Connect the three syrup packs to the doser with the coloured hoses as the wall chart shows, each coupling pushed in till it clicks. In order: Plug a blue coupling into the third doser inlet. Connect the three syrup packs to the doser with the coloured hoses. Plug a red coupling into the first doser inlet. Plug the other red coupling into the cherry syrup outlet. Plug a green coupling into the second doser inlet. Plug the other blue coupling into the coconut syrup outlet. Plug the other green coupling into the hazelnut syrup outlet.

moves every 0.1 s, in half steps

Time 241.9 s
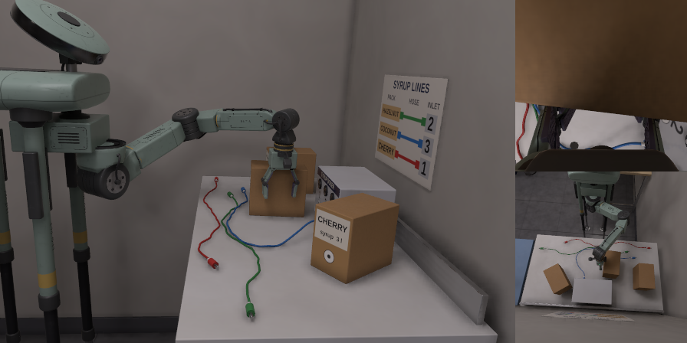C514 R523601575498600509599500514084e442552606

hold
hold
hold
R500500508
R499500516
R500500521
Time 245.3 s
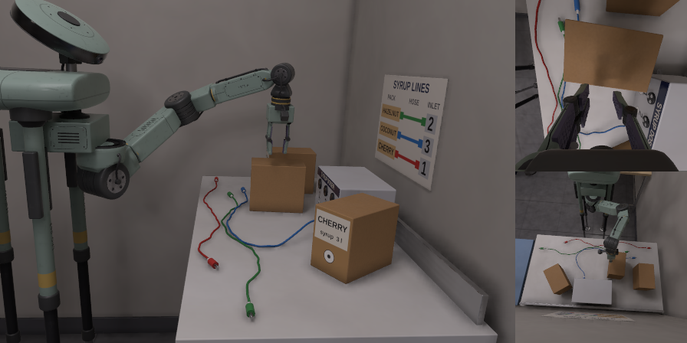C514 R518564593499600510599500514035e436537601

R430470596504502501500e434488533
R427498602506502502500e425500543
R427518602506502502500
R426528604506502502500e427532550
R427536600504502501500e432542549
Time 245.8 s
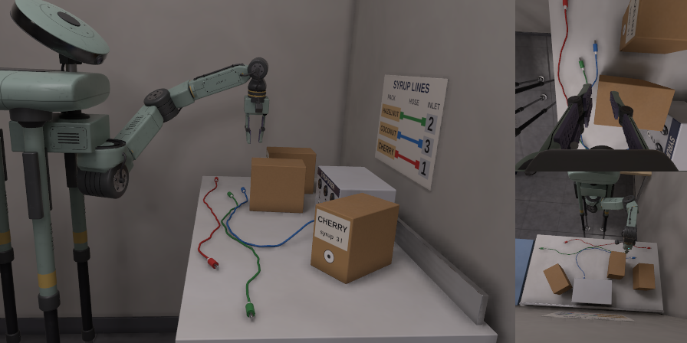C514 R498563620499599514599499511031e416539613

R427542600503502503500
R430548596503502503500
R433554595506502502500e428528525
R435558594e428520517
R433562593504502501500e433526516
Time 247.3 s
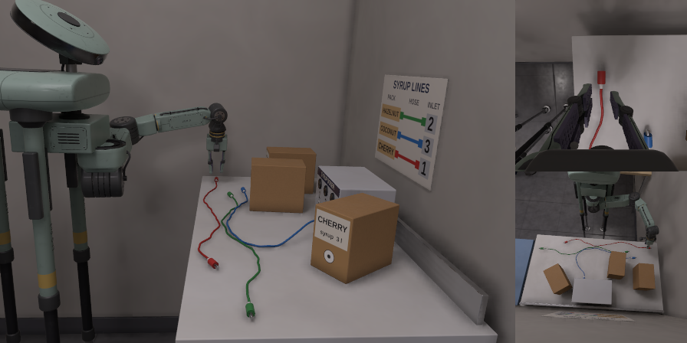C514 R461607674498597522600500507031e380564626

hold
hold
R499514510
R498530520
R500540521
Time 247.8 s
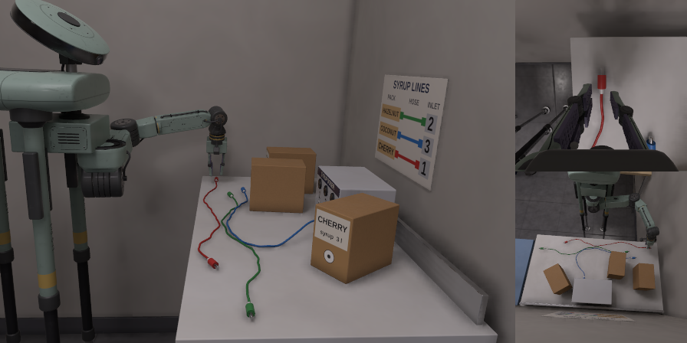C514 R461610676498597522600500508031e380566627

R500540515
R500536508
R499528504e496508501
R499514502
R500504500
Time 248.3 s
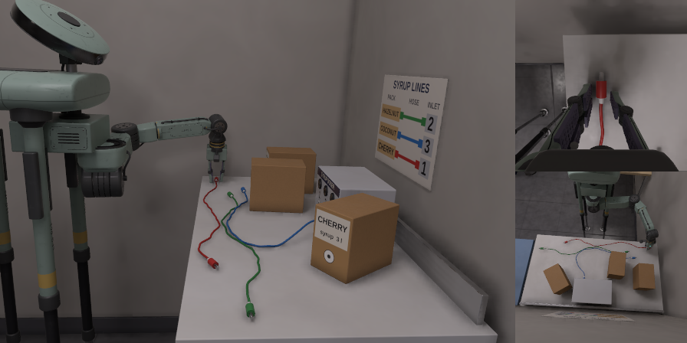C514 R461619679498597523600500507031e380570627

R500502500
hold
hold
R500500500500500500469
hold
hold
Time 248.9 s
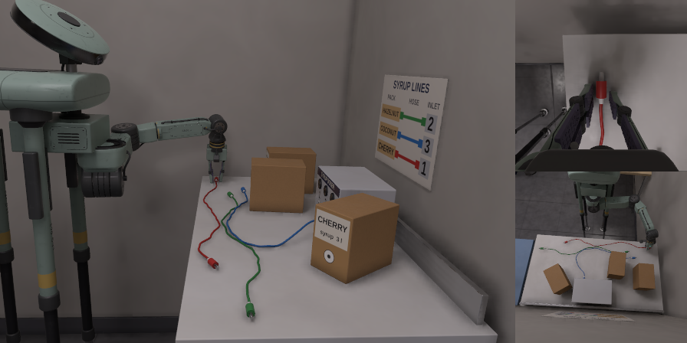C514 R461619678498597523600500507023e380570627

hold
hold
hold
hold
hold
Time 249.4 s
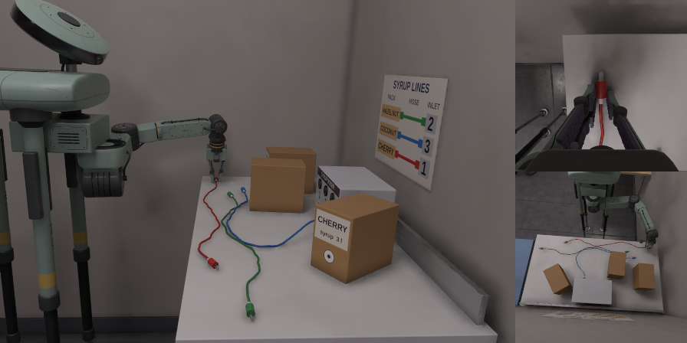C514 R461619678498597523600500507017e380570627

R501496498500502500500
R500472494500504500500
R500442485500508500500
R501414469499514502500e498454491
R501396452500522506500e498444487
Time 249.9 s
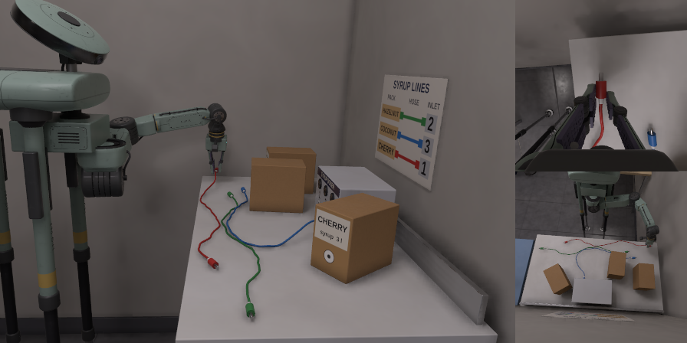C514 R461604673499597523600501499017e379564626

R505394441505526506500e494442484
R505400433507528504500e489444480
R505406424512530503500e485448479
R507416419516532503500e483452478
R511422412520532502500e486468485
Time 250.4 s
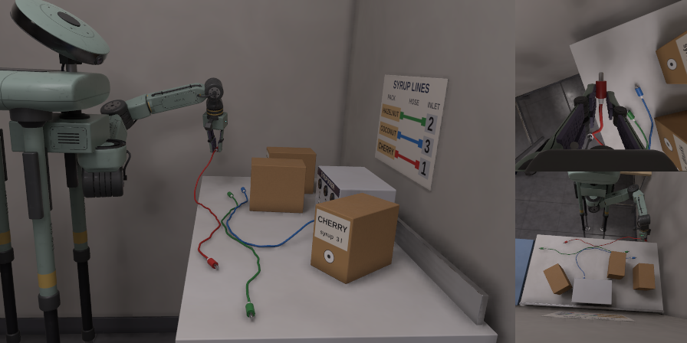C514 R463578653504594534596507471017e376549621

R513432406521532500500e492488493
R514442400520536497500e497492495
R517454399517536499500e504498499
R521466393515536500500
R525478386512538501500
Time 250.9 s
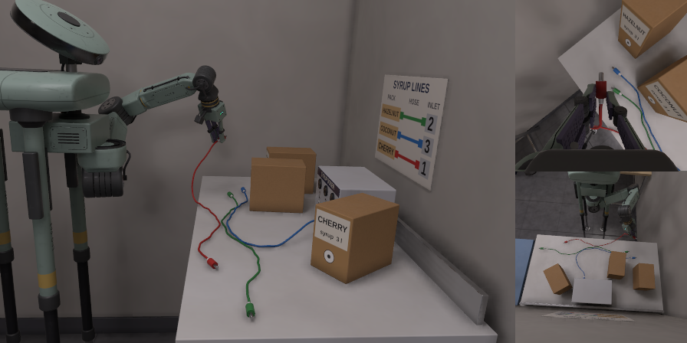C514 R467565625519586547581514443017e375547620

R527492385505538504500e540500507
R531506386500538506500
R537522388497536512500
R542536391496534515500
R549548397494534519500e596508501
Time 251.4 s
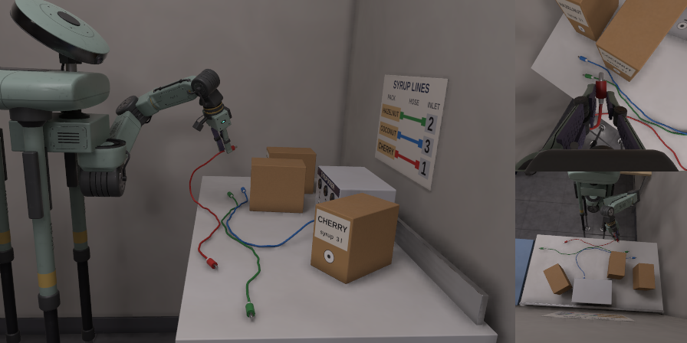C514 R477570595525588540555521419017e390545621

R552558407494532521500e599510495
R559568419494528521500e596508491
R567574428496528520500e598512487
R574576445498526514500e592520483
R583578458499526512500e589530482
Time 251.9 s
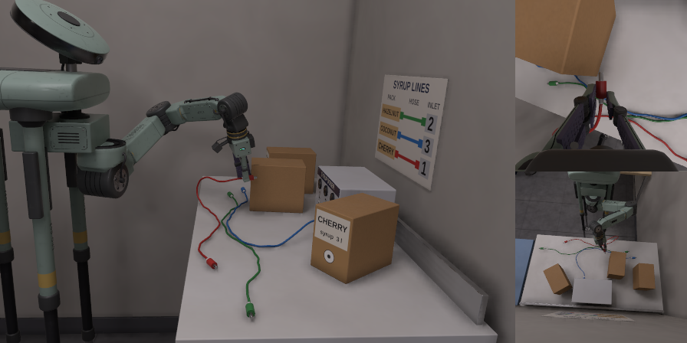C514 R495589575517593531528526408017e418548617

R593576475502524509500e581532480
R601570488503522503500e573532478
R609560505502518499500e567536478
R611548518502516499500e559534477
R611538528502512499500e553528474
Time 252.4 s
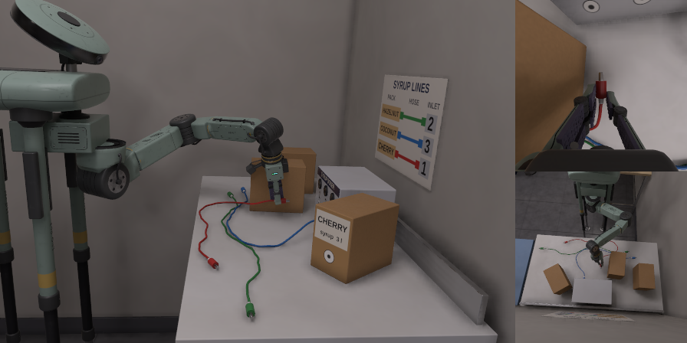C514 R524606575518594530510529405017e439557611

R606526535501508496500e550520471
R588514534
R564506529501502496500
R538502519
R521500512
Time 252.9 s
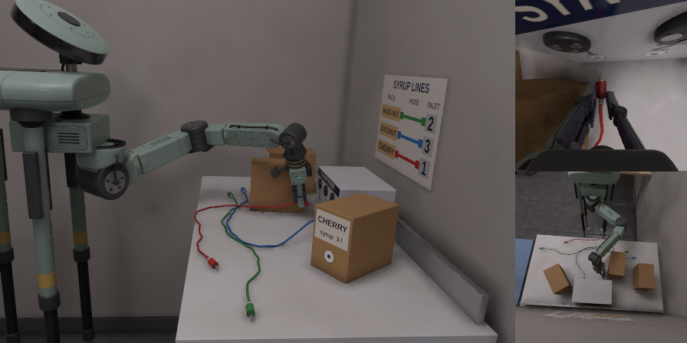C514 R542609582520593530507529405017e449561604

hold
hold
R499500502
hold
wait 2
R512500503
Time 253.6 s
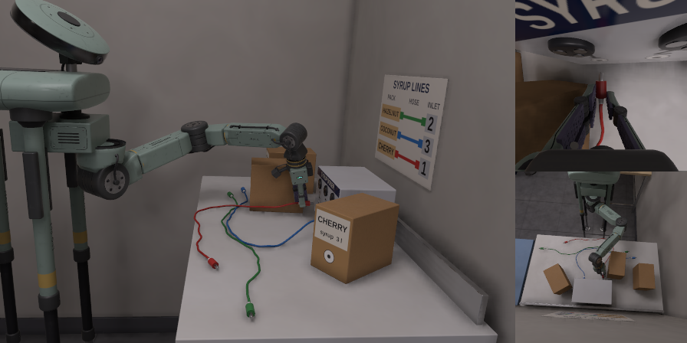C514 R542609582520593530508529405017e449562604

R523500507
R523500507
R516500503
R512500501
R513500500
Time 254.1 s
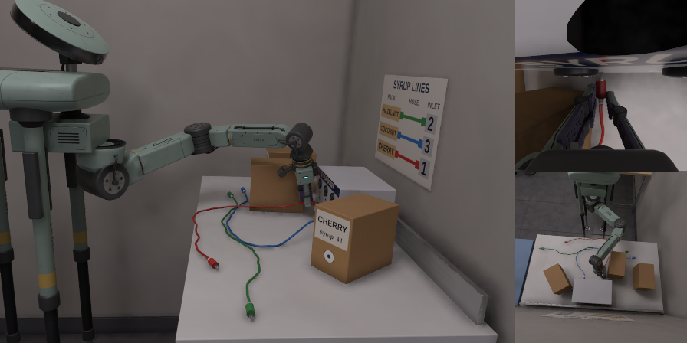C514 R547609584520593530508529405017e453563601

R515500500
R518500501
R524500503
R529500502
R527500501
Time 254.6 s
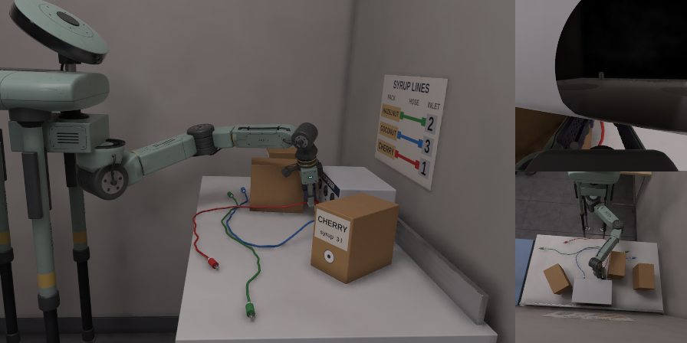C514 R551609584518594530507529405017e456563598

R518500501
R506500500e492492506
R496500501
hold
R496498499
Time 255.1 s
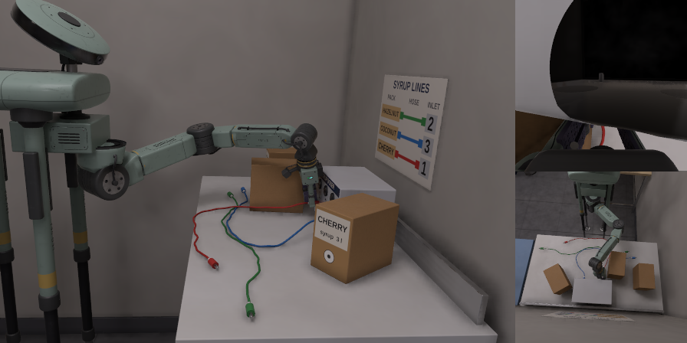C514 R551609584520593530508529405017e455562599

hold
hold
R500500500
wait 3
R498500499500500500510
R498500499500500500507
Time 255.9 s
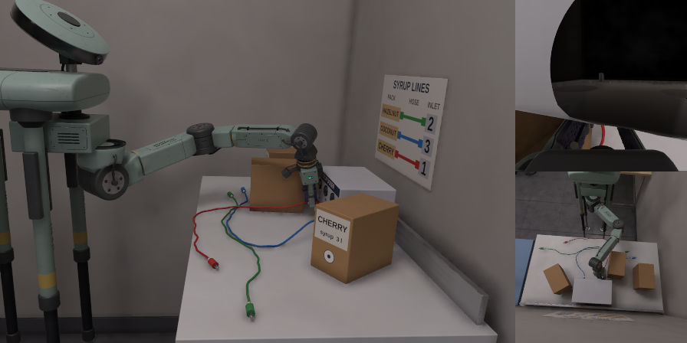C514 R551609584520593530508529405017e455563599

hold
hold
R497490497
R489466488
R473448469
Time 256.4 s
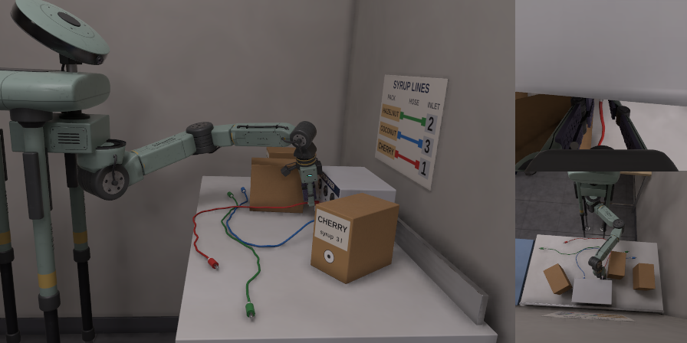C514 R549606583520593530508529405024e454561599

R452448442500502500500
R437454423498508499500e477464508
R426464416496514501500
R423474415493518502500
R421484414493522502500
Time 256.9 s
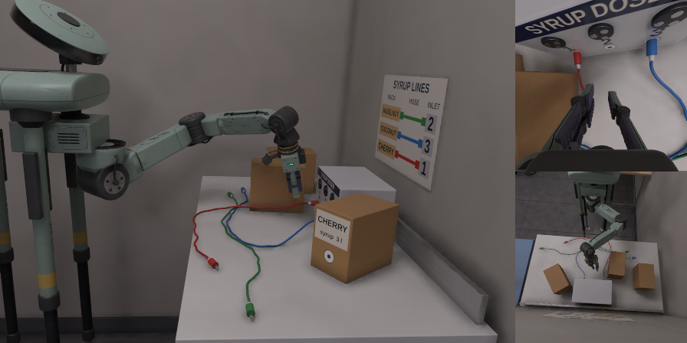C514 R532594563524594526499527404024e448554602

R419490412493526502500e482492513
R417494413491528504500e484496512
R417498413490530505500e488502511
R416502415490532505500e495510509
R418504416490534505500e501512504
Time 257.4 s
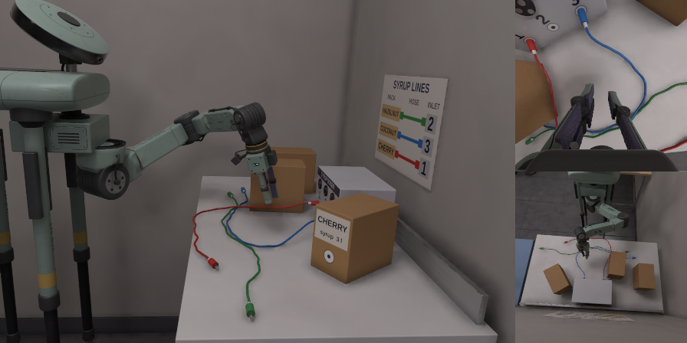C514 R510592539528595512472520406024e444554605

R418508418490534505500e506514502
R418510416490536505500e511514497
R422512419490536507500
R420514418490536507500
R422518419491538508500
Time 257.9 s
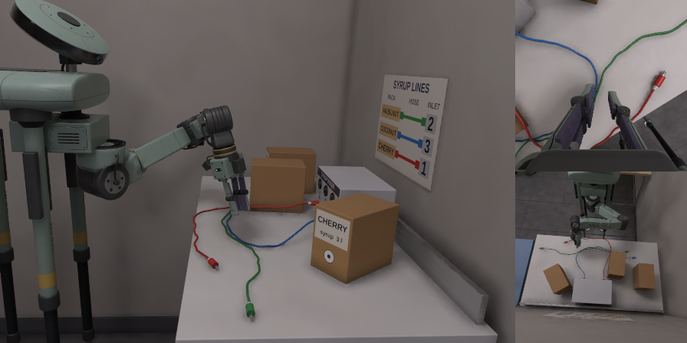C514 R488595517525597496443511419024e448558604

R424522418491540510500
R433530422491538510500e537524471
R447536432491534508500e533522472
R463538448493528508500
R483534466496518507500
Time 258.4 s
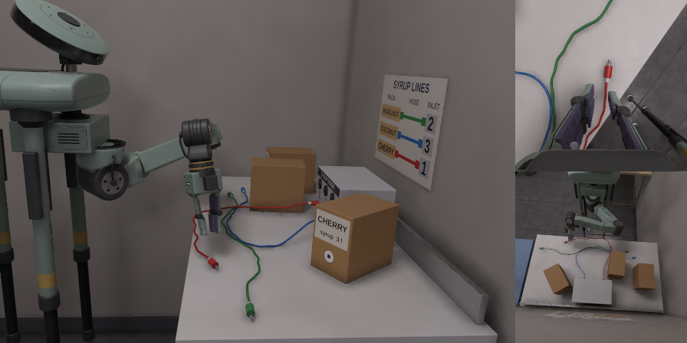C514 R472603498515597483419502441024e457563596

R495526480497510503500
R499514489
hold
hold
hold
hold
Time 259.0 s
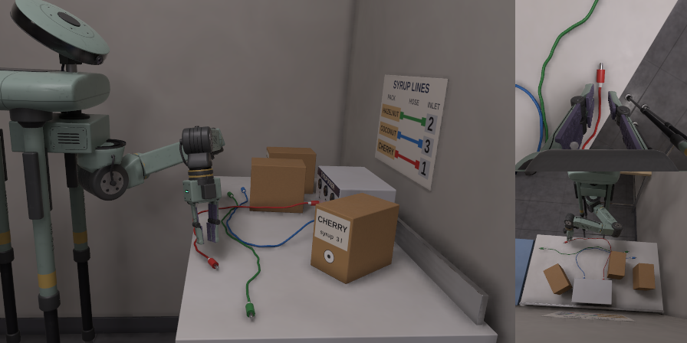C514 R471607495512597481417500445024e459566595

R509516492500502500506
R516530482500506500500
R516540480500506500500
R511542484500504500500
R504534493
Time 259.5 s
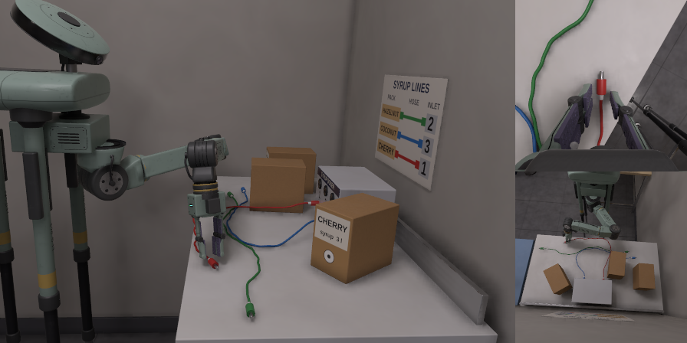C514 R474616491511598481415500448030e463570592

R501526496
R501516498
hold
R500502500
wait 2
R500502500500502500470
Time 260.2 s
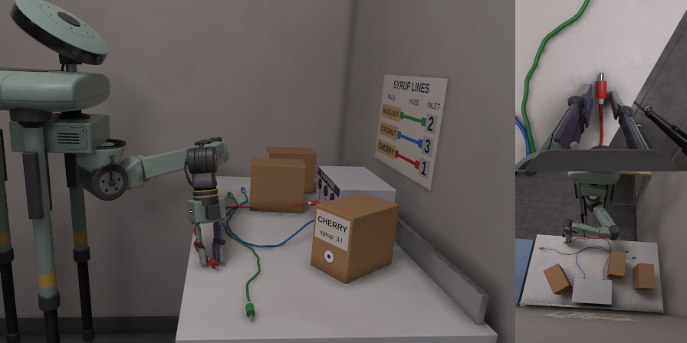C514 R475619491512597481415500448030e463572592

hold
hold
hold
hold
hold
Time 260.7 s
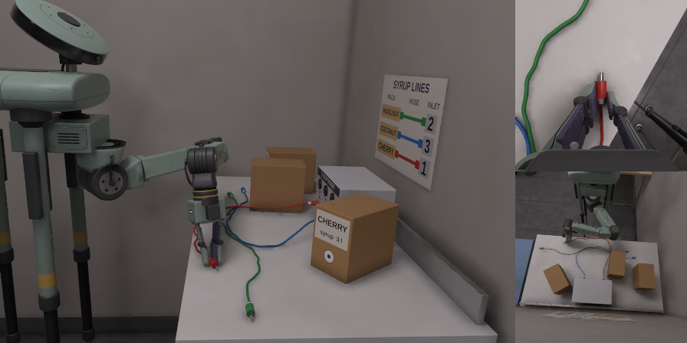C514 R475619491512597481414500449017e463573592

hold
hold
R502486499500496500500e498484499
R507460496500488500500
R520440489500474500500
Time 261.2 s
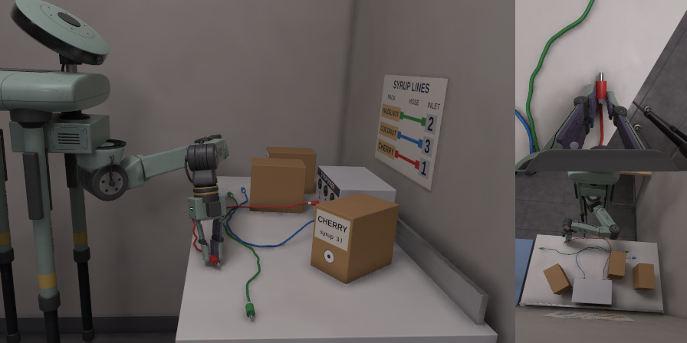C514 R475615491512597481416500445017e463569591

R537432480500456500500
R552440471500444500500e511436453
R560454465500442500500e513440448
R566468465501440498500e515452442
R568480466499440498500e515462440
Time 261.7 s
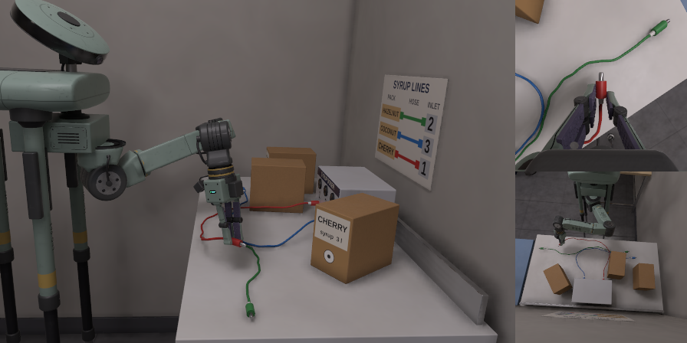C514 R489601483519598490452500412017e467554578

R571488462499440498500e523486434
R571494462499442498500e530508432
R573504465501442498500
R574510467501440498500
R575516472501442498500
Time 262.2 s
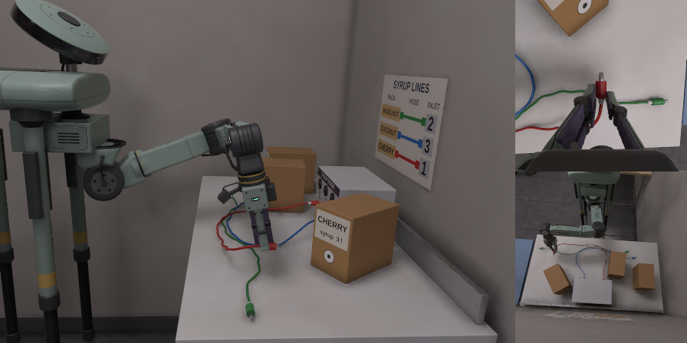C514 R509600473522598502508500400017e473553558

R576522474499442498500
R578528483499444498500e512510437
R575530493501446498500e508512442
R572526504501454498500e507516454
R560522515501470498500
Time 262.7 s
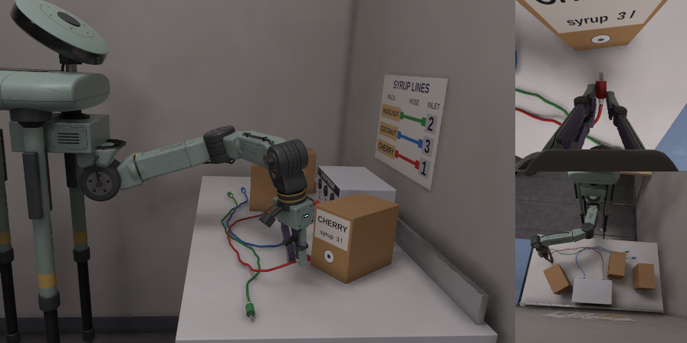C514 R528606469518598512554501416017e477556541

R543514519499484498500
R525508514499492498500
R510502507
R505502504
hold
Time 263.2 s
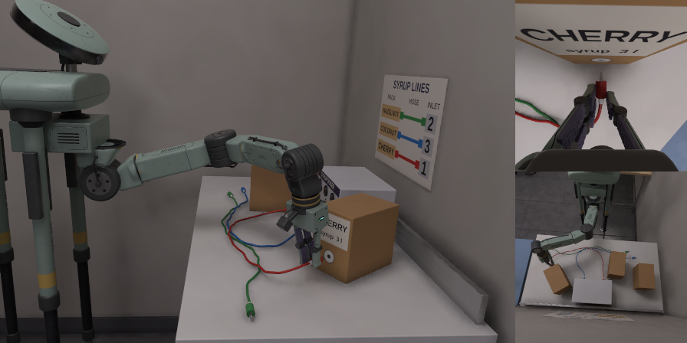C514 R536608473518597514563500422017e477558540

R500500500
hold
hold
R508500507
R515500513
R515500513
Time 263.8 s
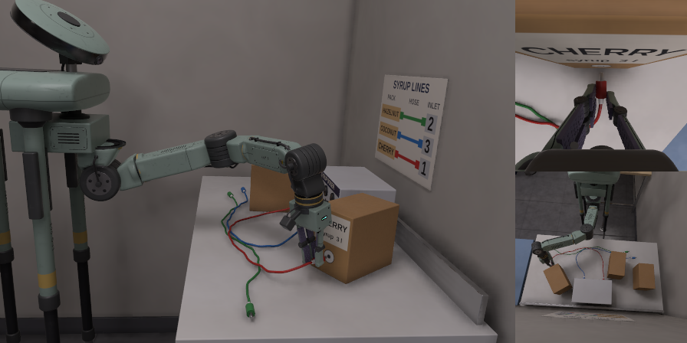C514 R539608475518597514563500422017e478559540

R512500510
R510500509
R510500509502500501500
R514500508514500510500
R518500509520500516500
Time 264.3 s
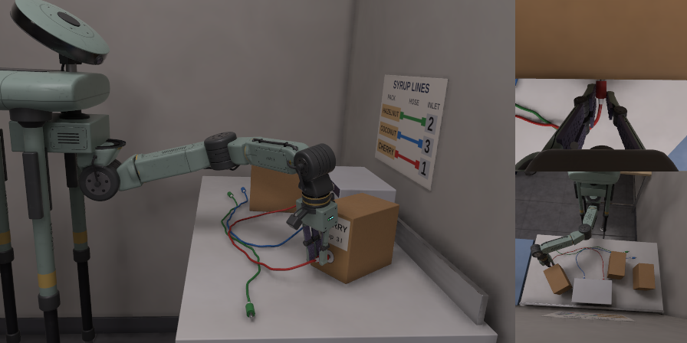C514 R541608476512597519563508422017e478560537

R519502514506500502500
R516502515484502483500e499490566
R515502519472500475500e497490603
R516502517475500478500e495498588
R516502515498500493500e499498516
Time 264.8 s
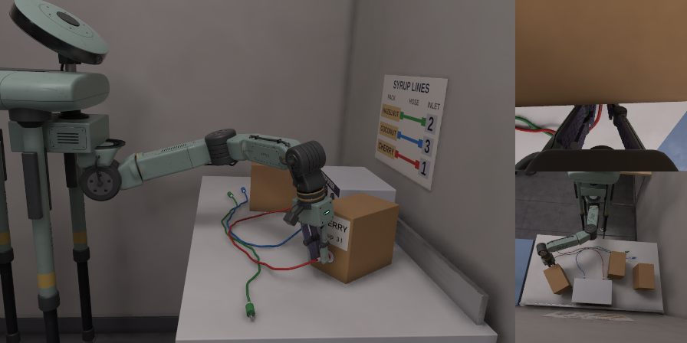C514 R542608478522597505562490422017e477559548

R519502512517498507500
R518502509519498507500
hold
hold
R515500513503500497500
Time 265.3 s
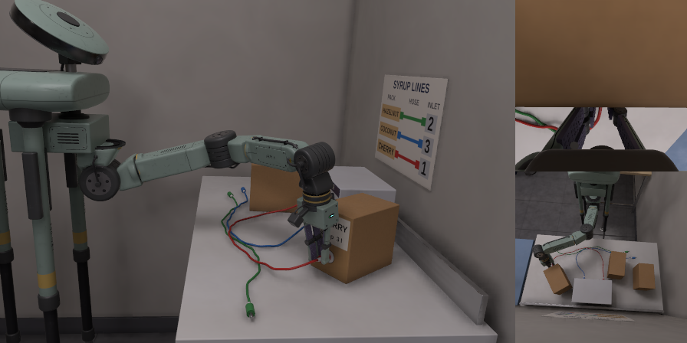C514 R542608477516598513562500422017e478559540

R516502511515500504500
R516502509522498511500
R512500508506498500500
R507500510484500483500
R507500512472502475500
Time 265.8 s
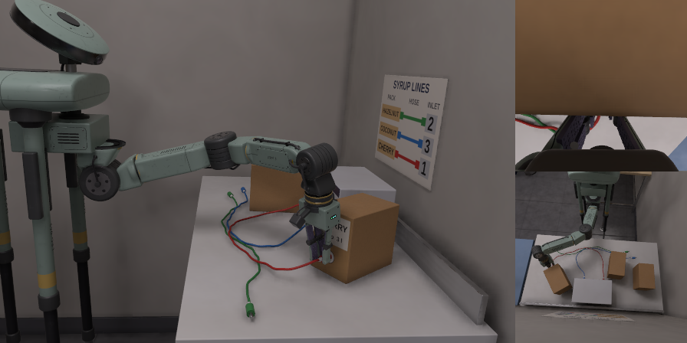C514 R543608478517598513562499422017e478559538

R509500513475500478500
R511500512497498495500
R512500508516498509500
R513500506517498507500
hold
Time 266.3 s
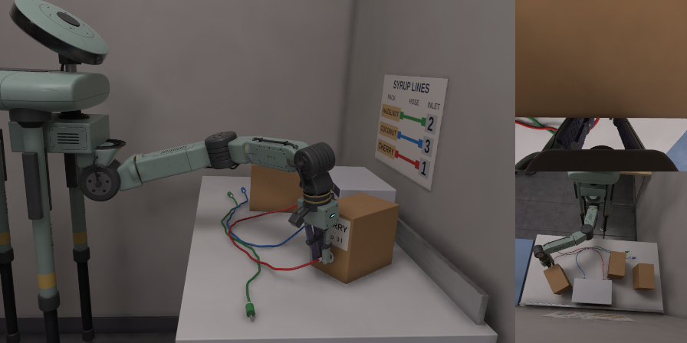C514 R543608478517598514563500422017e478560541

hold
R507500506
R501500502
hold
R501498502
hold
hold
R500500500500500500500
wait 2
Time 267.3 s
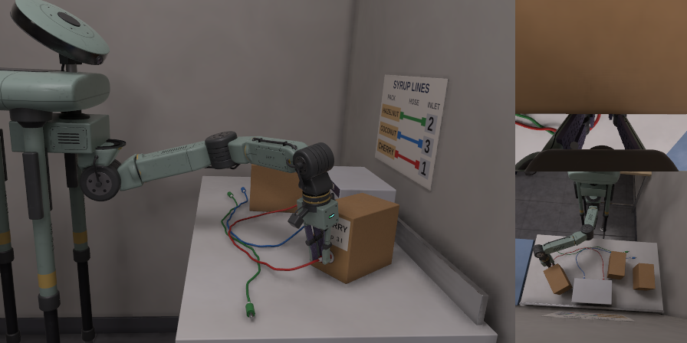C514 R543609478518597514563499422017e478560541

hold
R500500500500500500513
hold
hold
hold
hold
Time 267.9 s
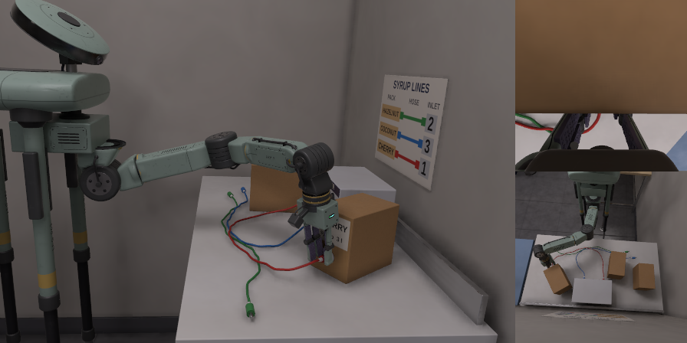C514 R543609478518597514563499422030e478560541

hold
R492494493
R473482480
R451468461502508501500
R431458444502524501500
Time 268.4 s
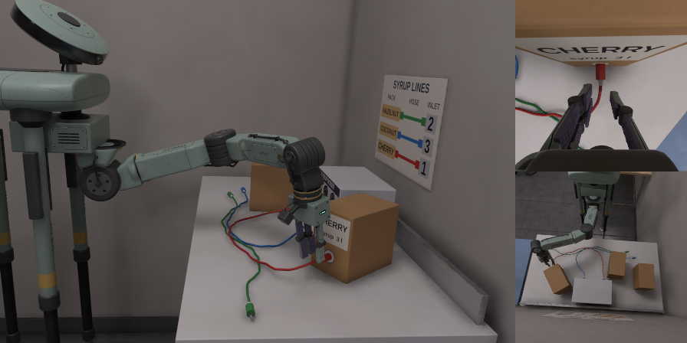C514 R535604472518597513559500419030e477558540

R420456439500540500500e490470497
R424464447500550500500e490472505
R434470456500556500500e493484508
R447482466499560502500e499496512
R458488473499560502500e500500515
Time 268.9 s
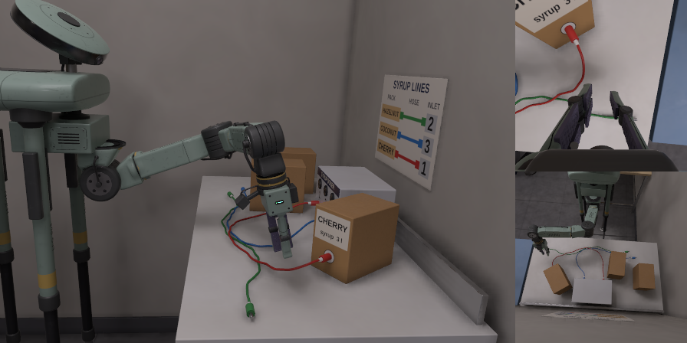C514 R518596460523597504518500402030e475552541

R462492479499562502500e501504517
R466496482499562502500e503510518
R469500485500562500500e505516518
R471502485500562500500e504514516
R474504488501562502500
